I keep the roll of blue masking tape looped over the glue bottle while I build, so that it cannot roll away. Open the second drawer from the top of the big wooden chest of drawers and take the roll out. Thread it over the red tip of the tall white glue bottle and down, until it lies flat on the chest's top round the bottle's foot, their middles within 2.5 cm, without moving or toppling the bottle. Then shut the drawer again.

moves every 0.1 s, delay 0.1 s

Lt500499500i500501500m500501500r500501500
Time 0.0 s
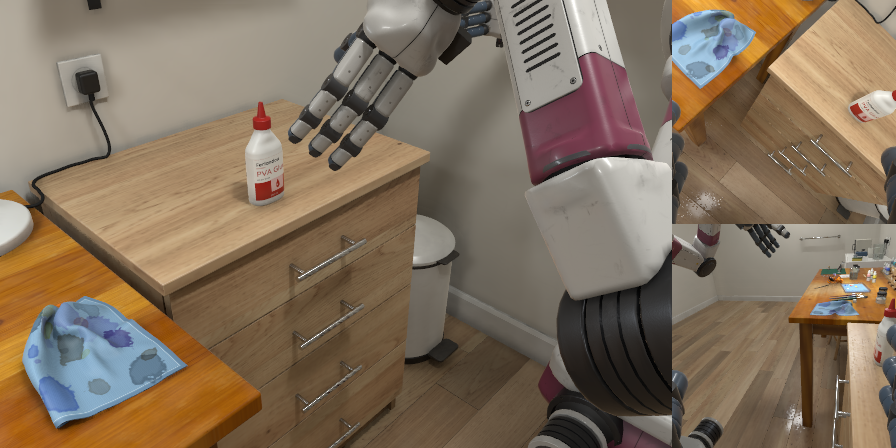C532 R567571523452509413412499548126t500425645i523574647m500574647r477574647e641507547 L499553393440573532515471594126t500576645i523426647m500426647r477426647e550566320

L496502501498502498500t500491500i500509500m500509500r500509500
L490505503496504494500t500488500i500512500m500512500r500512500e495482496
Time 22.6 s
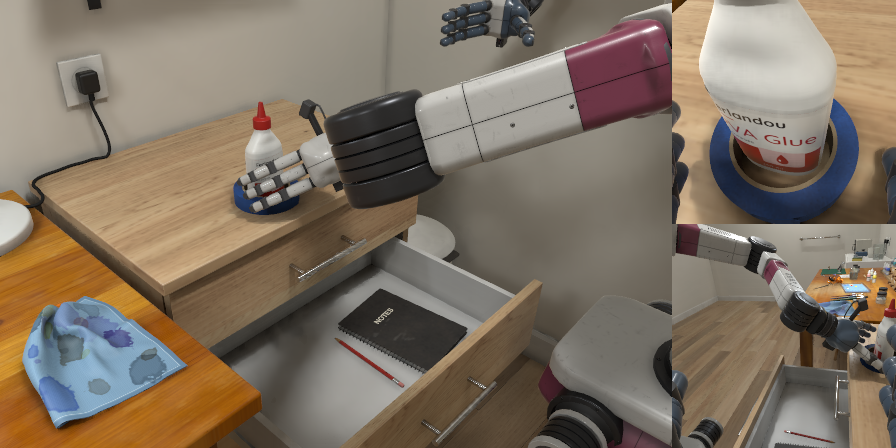C532 R567570523452509413412499548126t500425645i523574647m500574647r477574647e641507547 L477619475423553535549514586126t500576645i523426647m500426647r477426647e511562380

L536493468502504492500
L531506461502504491500
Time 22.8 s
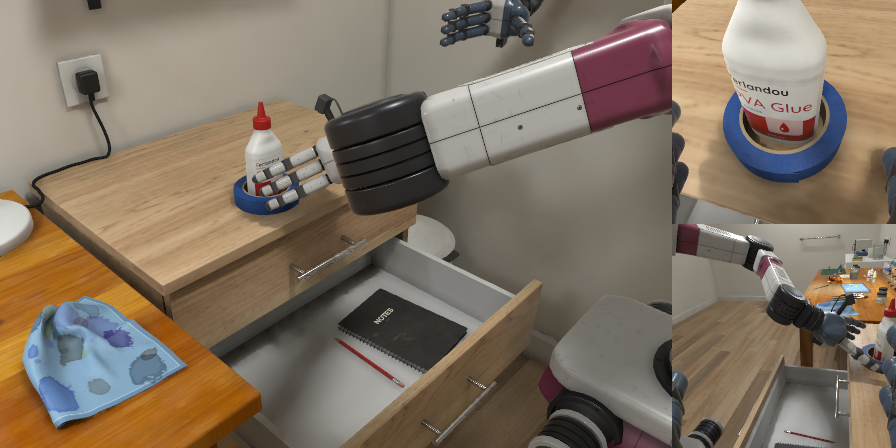C532 R567571523452509413412499548126t500425645i523574647m500574647r477574647e641507547 L484616471425556536550512586126t500576645i523426647m500426647r477426647e511561375

L525518457501503490500
L521526457499503490500
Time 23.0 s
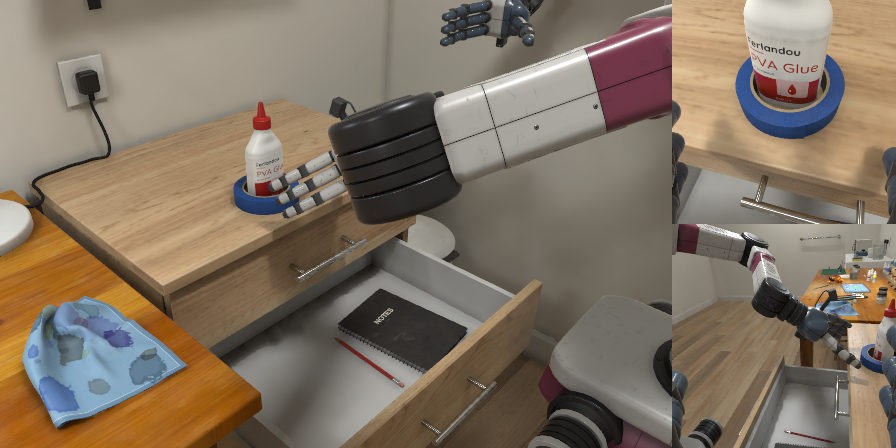C532 R567570523452509413412499548126t500425645i523574647m500574647r477574647e641507547 L491616463430560539553507584126t500576645i523426647m500426647r477426647e512559366

L519531458498502491500
L518534460498502491500
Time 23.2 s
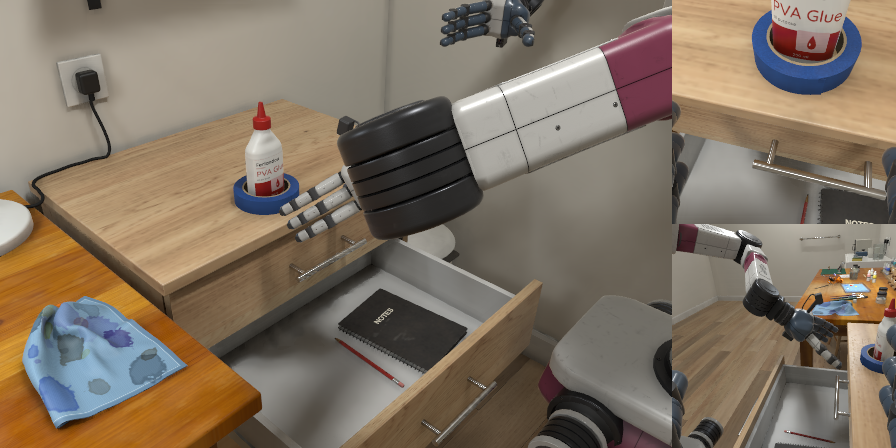C532 R567571523452509413412499548126t500425645i523574647m500574647r477574647e641507547 L496621454435564541556504583126t500576645i523426647m500426647r477426647e515557358

L517535461497501492500
L516535461497501492500
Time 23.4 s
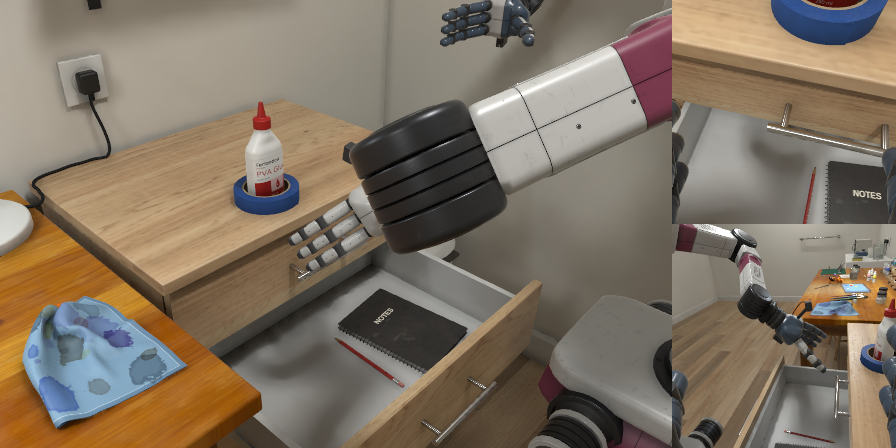C532 R567571523452509413412499548126t500425645i523574647m500574647r477574647e641507547 L500629445440569540557501582126t500576645i523426647m500426647r477426647e517556351

L517533461497501492500
L518532460497501492500
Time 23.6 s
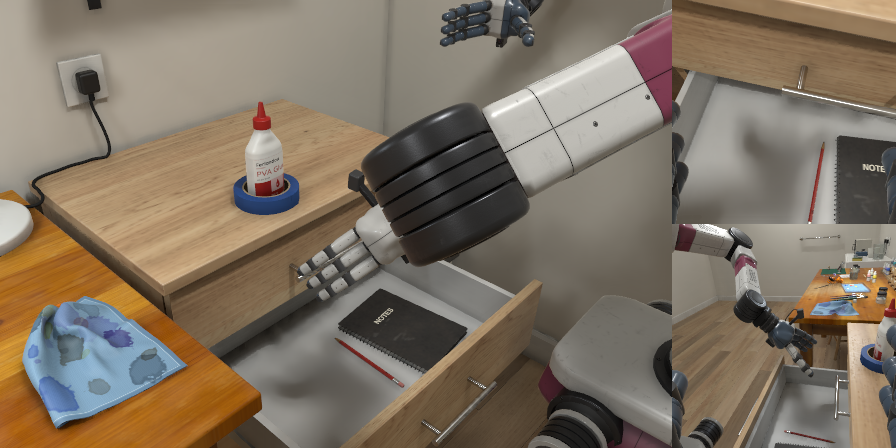C532 R567571523452509413412499548126t500425645i523574647m500574647r477574647e641507547 L503636437444573539557500582126t500576645i523426647m500426647r477426647e520555347

L521530460496502493500
L523527459496502493500
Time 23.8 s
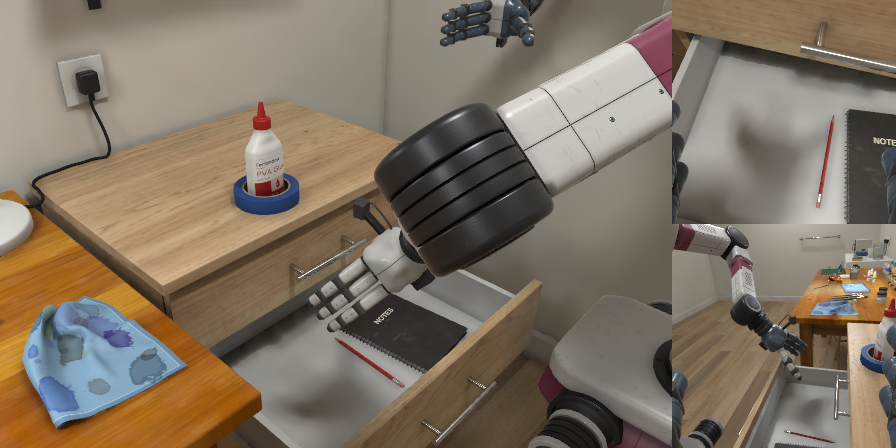C532 R567570523452509413412499548126t500425645i523574647m500574647r477574647e641507547 L507643429448577538558498582126t500576645i523426647m500426647r477426647e522554342

L525524459497501492500
L528522458497501492500
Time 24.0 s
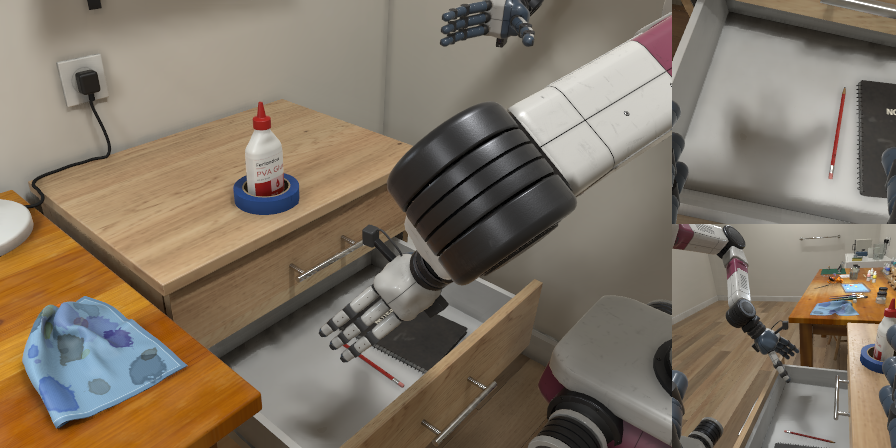C532 R567571523452509413412499548126t500425645i523574647m500574647r477574647e641507547 L512649420453580537559498581126t500576645i523426647m500426647r477426647e524552339

L530520459497501492500
L532519461496500492500
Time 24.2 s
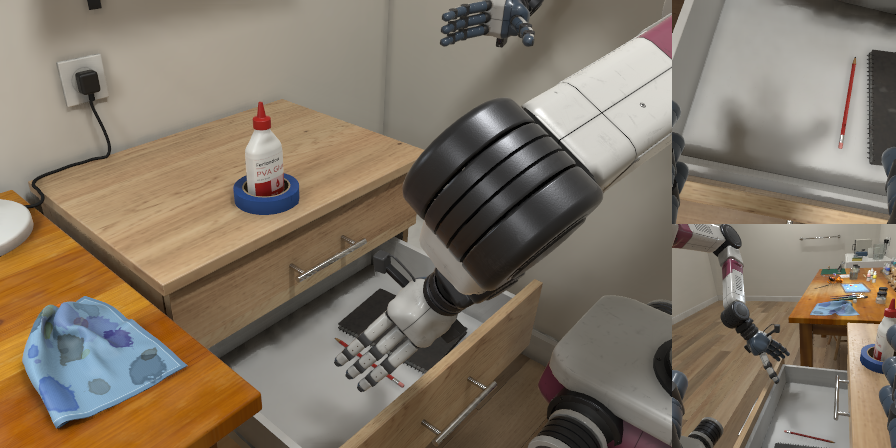C532 R567570523452509413412499548126t500425645i523574647m500574647r477574647e642507547 L518654411458583536559496580126t500576645i523426647m500426647r477426647e526550335

L532522465495500492500
L529529470494500491500
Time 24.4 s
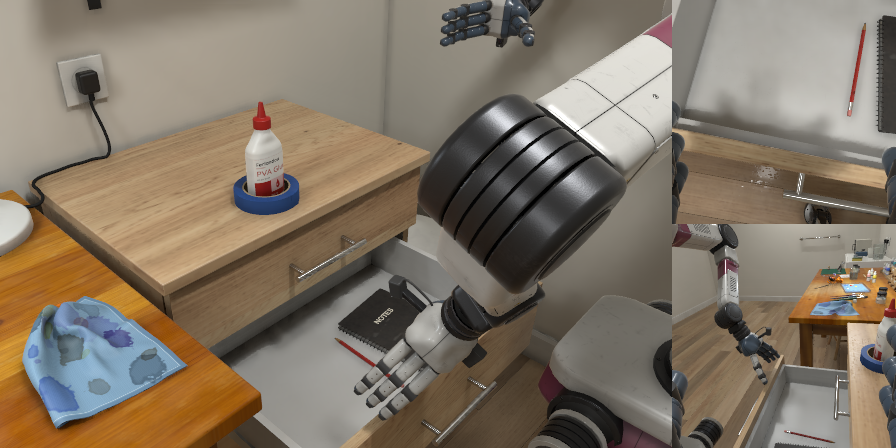C532 R567570523452509413412499548126t500425645i523574647m500574647r477574647e642507547 L525658403462586534559495580126t500576645i523426647m500426647r477426647e528549333

L520535480495500492500e498517507
L507538493496500494500e496525513
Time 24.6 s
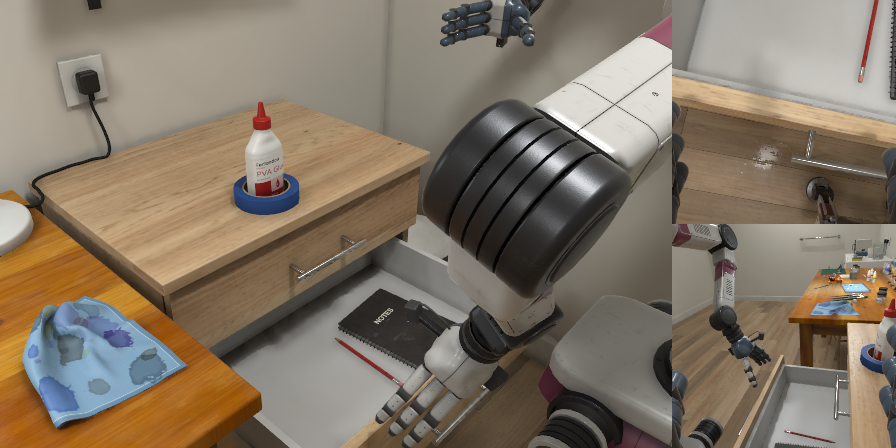C532 R567570523452509413412499548126t500425645i523574647m500574647r477574647e642507547 L530662398466589531559494580126t500576645i523426647m500426647r477426647e528550333

L497532504497500496500
L489520512
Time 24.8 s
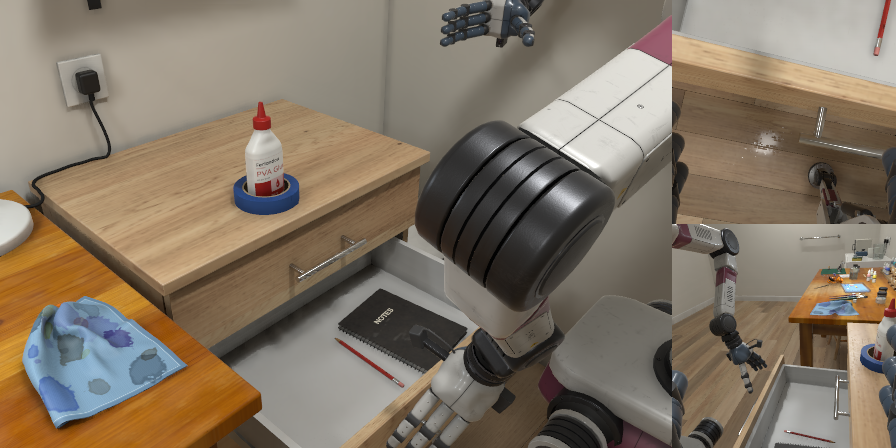C532 R567571523452509413412499548126t500425645i523574647m500574647r477574647e641507547 L534670394471592528559494581126t500576645i523426647m500426647r477426647e528555335

L488508511499500500500
L494502506
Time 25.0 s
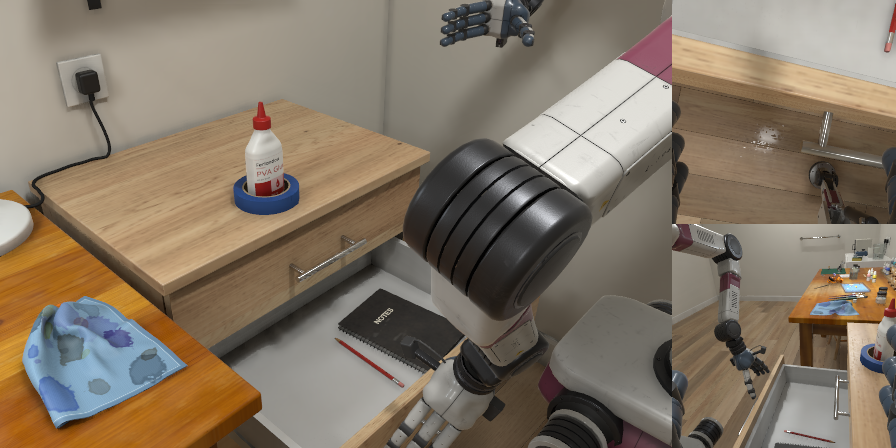C532 R567571523452509413412499548126t500425645i523574647m500574647r477574647e641507547 L532677397473593527559494581126t500576645i523426647m500426647r477426647e526559338

hold
L500500500
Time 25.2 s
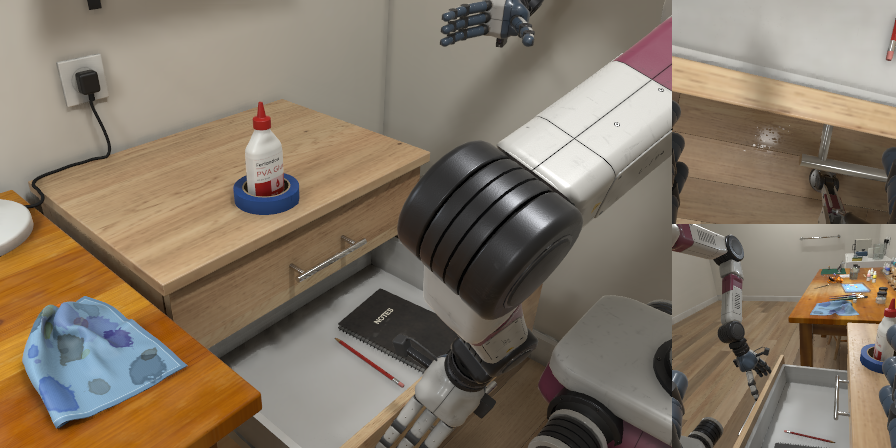C532 R567570523452509413412499548126t500425645i523574647m500574647r477574647e642507547 L530677398473593526559494581126t500576645i523426647m500426647r477426647e526559339

hold
L499500501
L494500505
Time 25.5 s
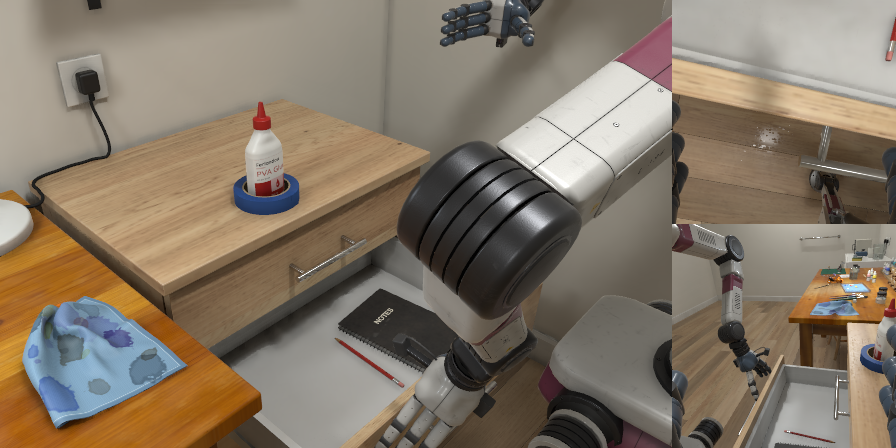C532 R567571523452509413412499548126t500425645i523574647m500574647r477574647e642507547 L530677398473593526559494581126t500576645i523426647m500426647r477426647e526559339

L488500511
L483500516502500502500
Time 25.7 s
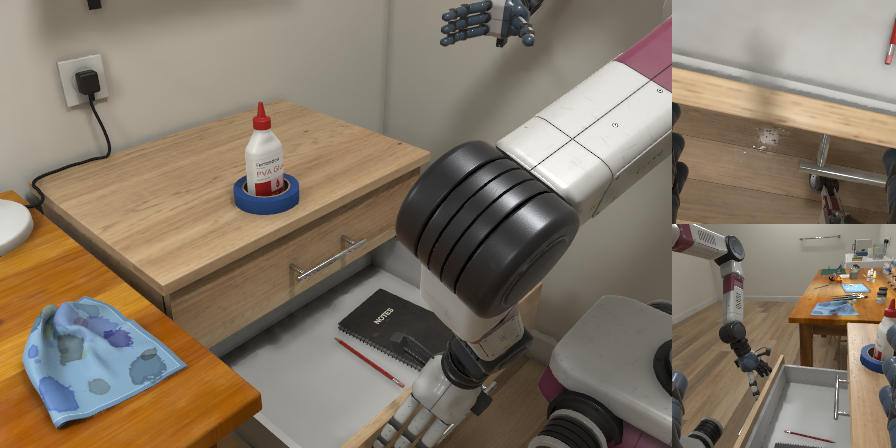C532 R567570523452509413412499548126t500425645i523574647m500574647r477574647e642507547 L529677399473593526559494581126t500576645i523426647m500426647r477426647e525560340

L476500524504499504500
L472501527505498505500t500499501
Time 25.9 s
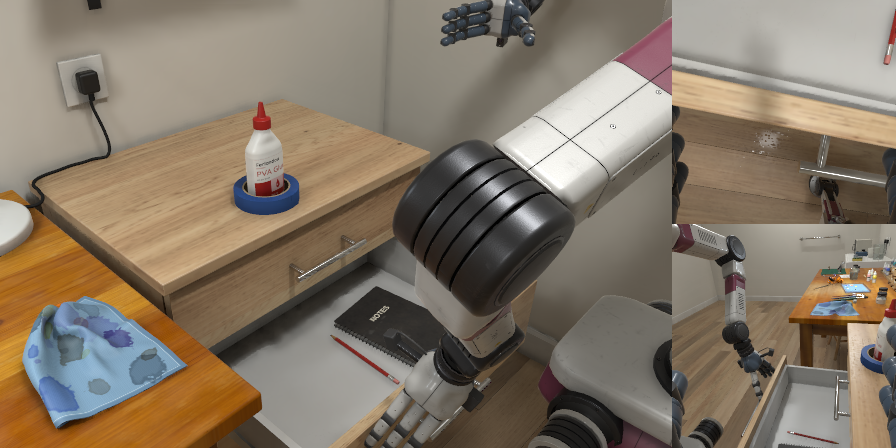C532 R567570523452509413412499548126t500425645i523574647m500574647r477574647e641507547 L526677402472592528560494580126t500576645i523425647m500426647r477426647e525560341

L469501529506498506500i500501500
L466501532507499507500
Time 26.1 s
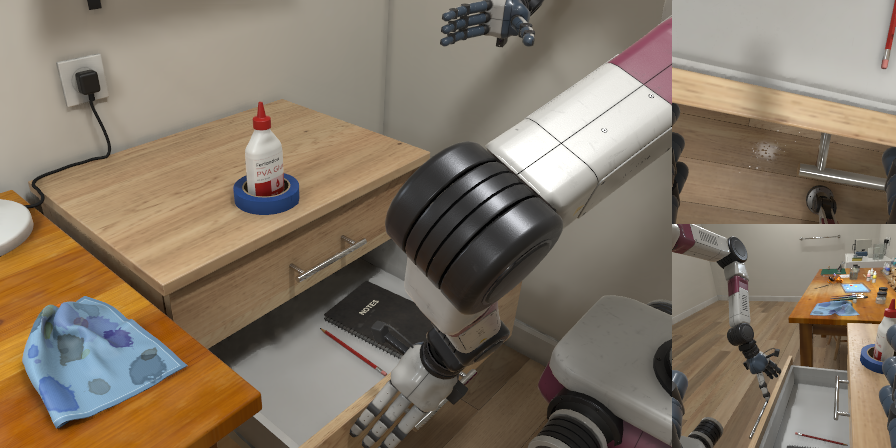C532 R567570523452509413412499548126t500425645i523574647m500574647r477574647e642507547 L521678407469590531560493580126t500576645i523426647m500426647r477426647e524561343

L464501535507499508500
L462500537508498508500t500498500e497515516
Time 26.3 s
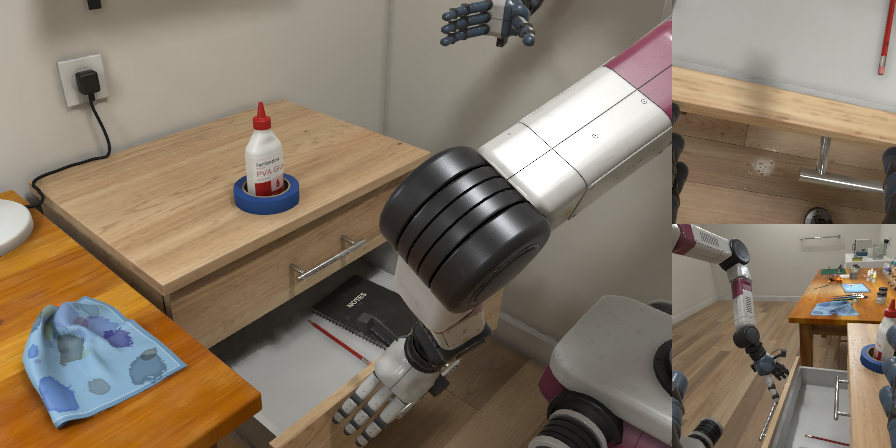C532 R567570523452509413412499548126t500425645i523574647m500574647r477574647e642507547 L514678413465587535560492579126t500577645i523426646m500426647r477426647e523563345

L462500537508499508500e498516516
L461500537508499508500e498517518
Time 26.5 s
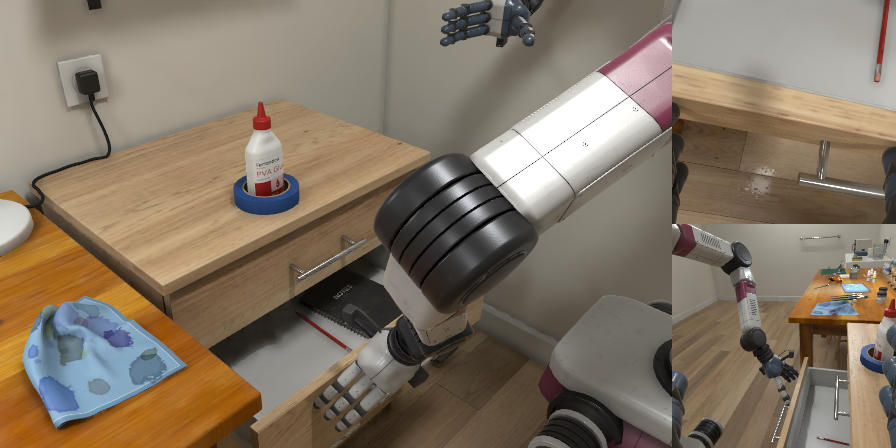C532 R567570523452509413412499548126t500425645i523574647m500574647r477574647e642507547 L507678420461583539560491579126t500576645i523426646m500426647r477426647e522566349

L462500537508498508500
L462500536508499509500
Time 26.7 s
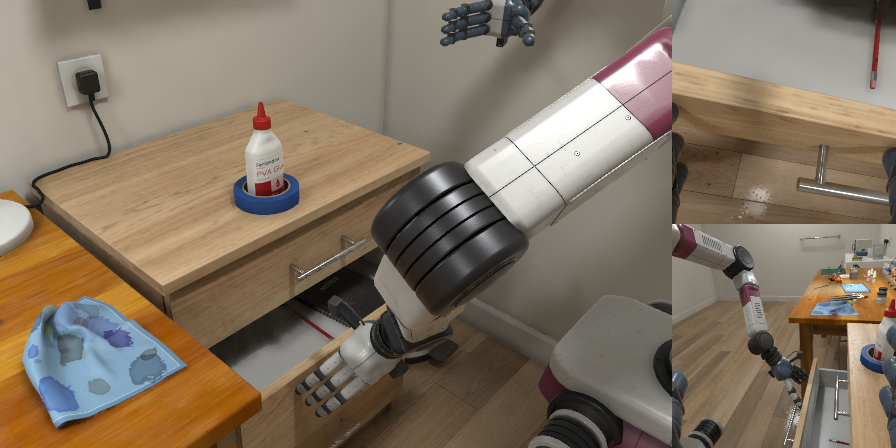C532 R567570523452509413412499548126t500425645i523574647m500574647r477574647e642507547 L500679428456579544561490579126t500576644i523425646m500426647r477426647e522569352

L463500535508499508500i500502501
L466499532507499507500t500498501
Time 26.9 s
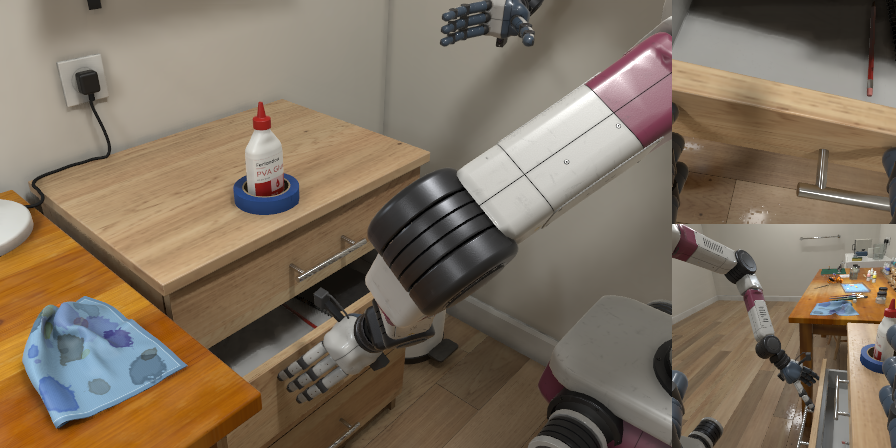C532 R567570523452509413412499548126t500425645i523574647m500574647r477574647e642507547 L493679435452574548562490578126t500576644i523425646m500426647r477426647e521573356

L468499529505499506500
L472499526503499504500
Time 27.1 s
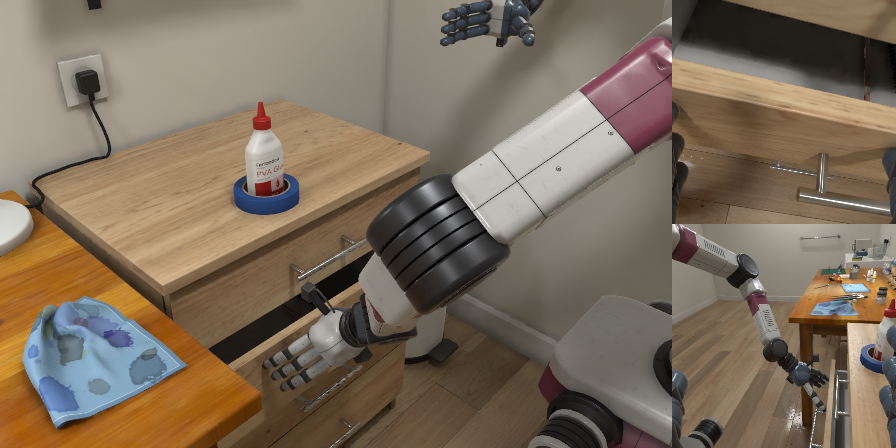C532 R567570523452509413412499548126t500425645i523574647m500574647r477574647e642507547 L486679441449569551562489578126t500576644i523425646m500426647r477426647e521576360

L475498523t500497502
L479498520
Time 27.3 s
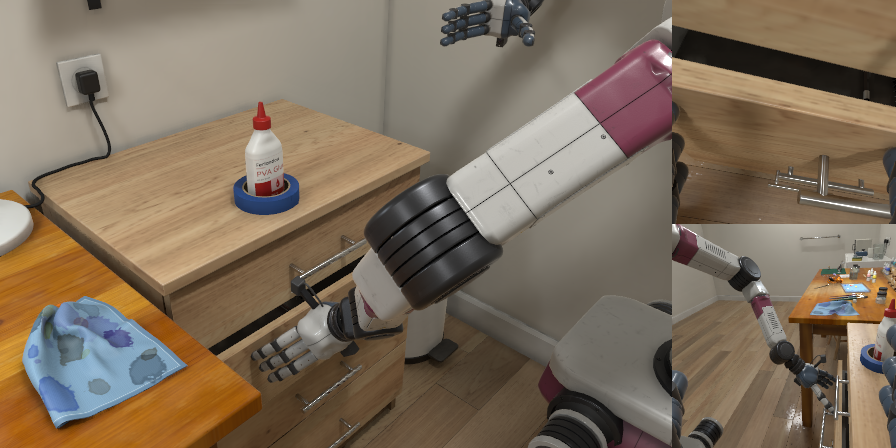C532 R567570523452509413412499548126t500425645i523574647m500574647r477574647e642507547 L481679445447567552562489578126t500577644i523425646m500426647r477426647e521578364

L482498517
L485498513
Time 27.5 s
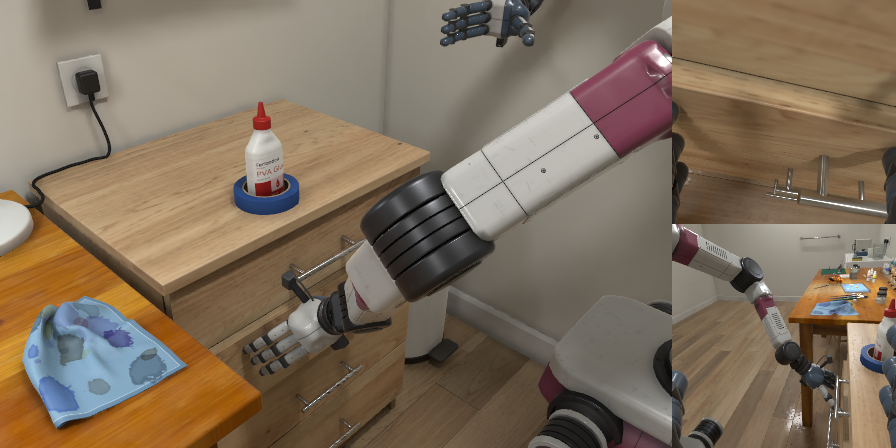C532 R567570523452509413412499548126t500425645i523574647m500574647r477574647e642507547 L478679449447567552562489578126t500576645i523425646m500426647r477426647e520579368

L488498510t500497501i500503501
L492498506t500497501
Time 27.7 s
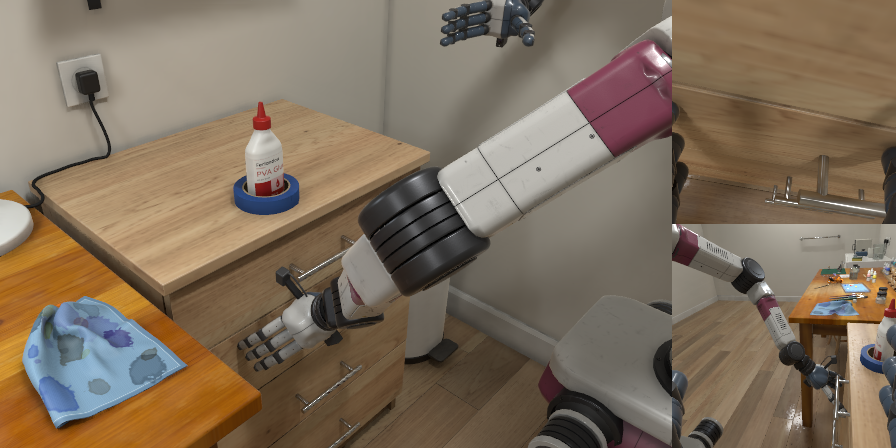C532 R567570523452509413412499548126t500425645i523574647m500574647r477574647e642507547 L476679450447567552562489578126t500576645i523425646m500426647r477426647e520579370

L493498506
hold
Lt500496501
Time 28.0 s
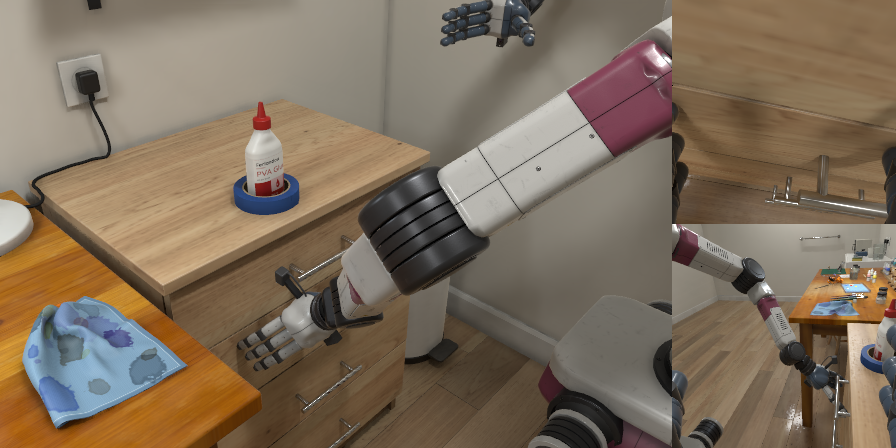C532 R567570523452509413412499548126t500425645i523574647m500574647r477574647e642507547 L476679451448568552562489578126t500576645i523425646m500426647r477426647e520579371

hold
L498496501i500504502
L507492491i500505502
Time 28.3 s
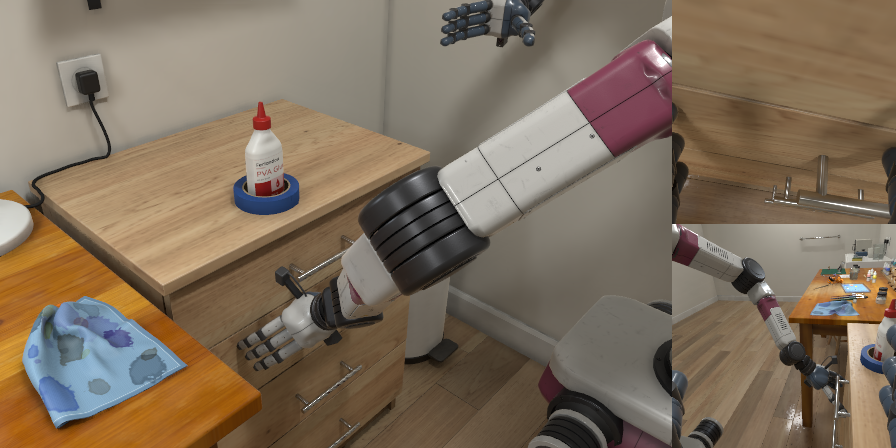C532 R567570523452509413412499548126t500425645i523574647m500574647r477574647e642507547 L476679451448567552562489577126t500576645i523425646m500426647r477426647e520579371

L518490480e503492475
L529490472t500501500i500501500
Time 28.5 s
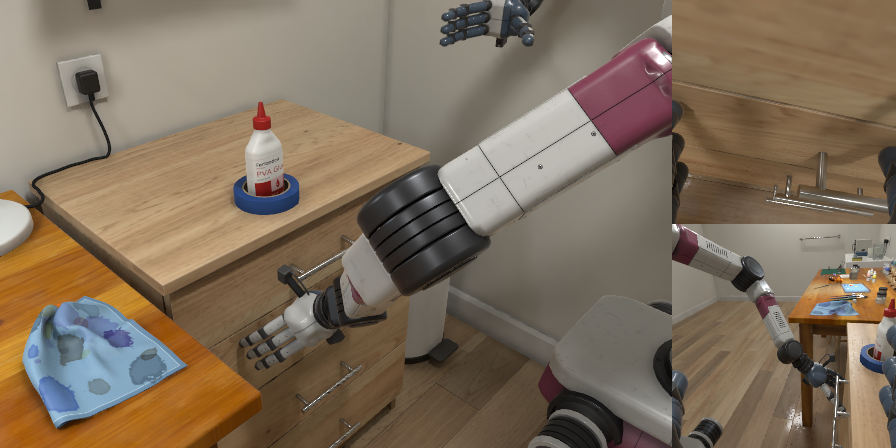C532 R567571523452509413412499548126t500425645i523574647m500574647r477574647e642507547 L478677448447567552562489578126t500573645i523428647m500426647r477426647e520578369

L529489472i500498499
L525490476t500502500i500497499
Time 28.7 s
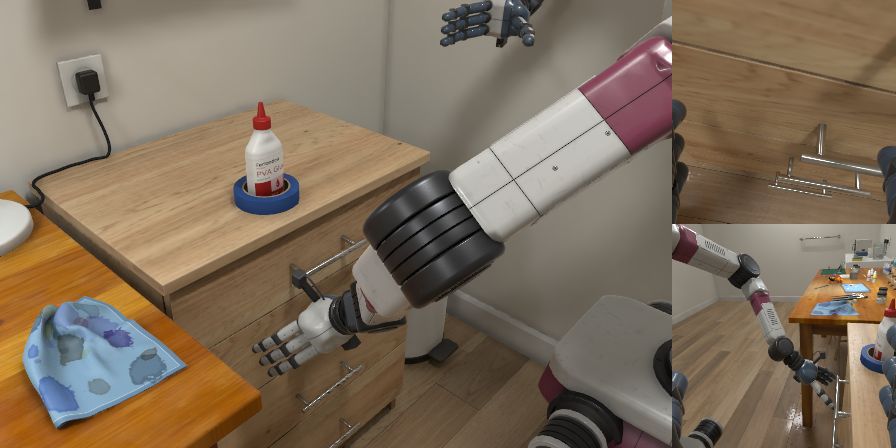C532 R567571523452509413412499548126t500425645i523574647m500574647r477574647e641507547 L483675444447567551561489578126t500573646i523429648m500426647r477426647e521576362

L517493483t500501500
L508497492
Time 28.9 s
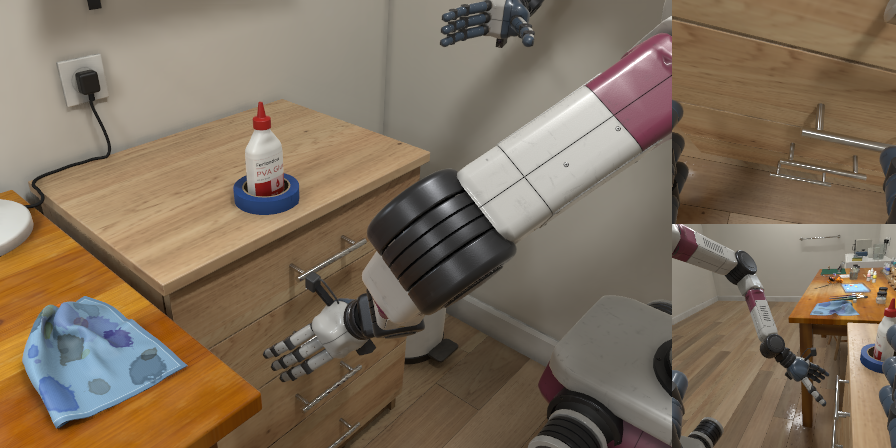C532 R567571523452509413412499548126t500425645i523574647m500574647r477574647e641507547 L489673438447567551561489578126t500575645i523427647m500426647r477426647e521574357

hold
L500500500
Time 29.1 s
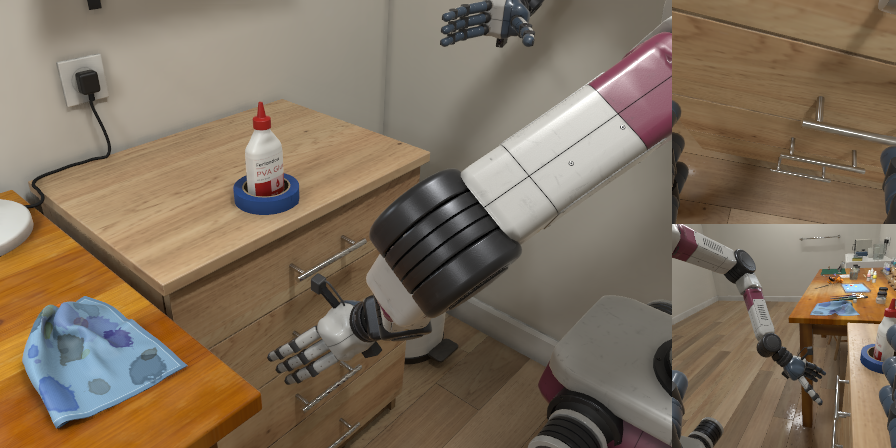C532 R567571523452509413412499548126t500425645i523574647m500574647r477574647e641507547 L490672437447567551561489578126t500575645i523426647m500426647r477426647e522573355

hold
hold
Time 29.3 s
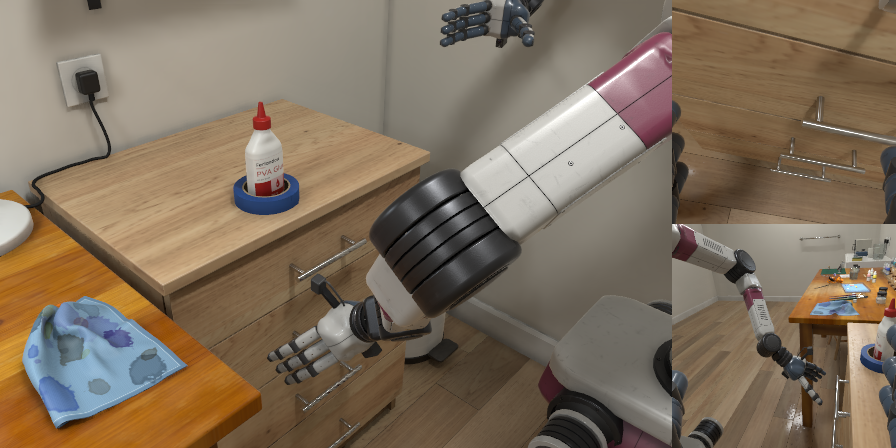C532 R567571523452509413412499548126t500425645i523574647m500574647r477574647e641507547 L490672436447567551561489578126t500575645i523426647m500426647r477426647e522573355

hold
hold
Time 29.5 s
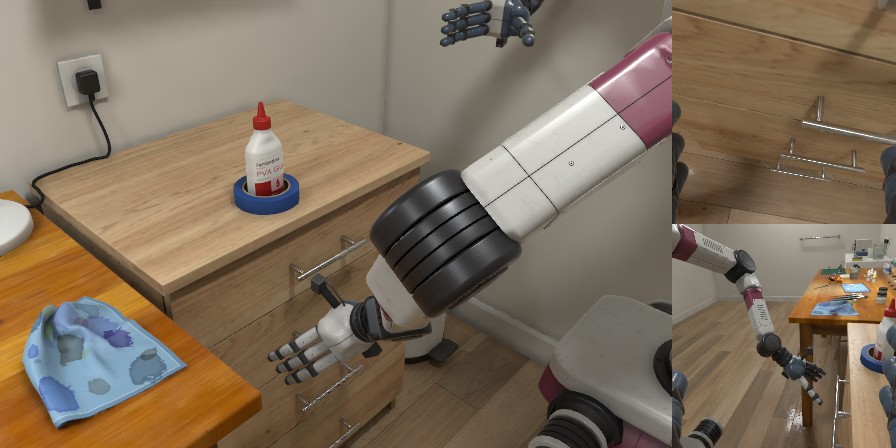C532 R567571523452509413412499548126t500425645i523574647m500574647r477574647e641507547 L490672436447567552561489578126t500575645i523426647m500426647r477426647e522573355

hold
hold
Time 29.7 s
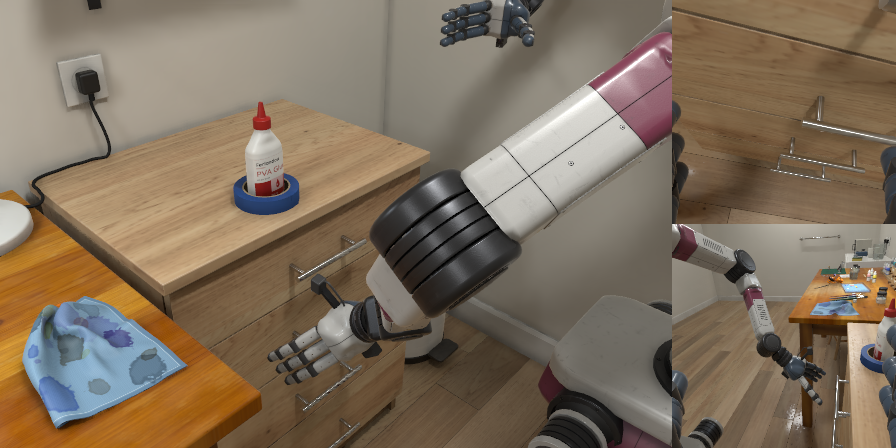C532 R567571523452509413412499548126t500425645i523574647m500574647r477574647e641507547 L490672436447567552561489578126t500575645i523426647m500426647r477426647e522573355

done
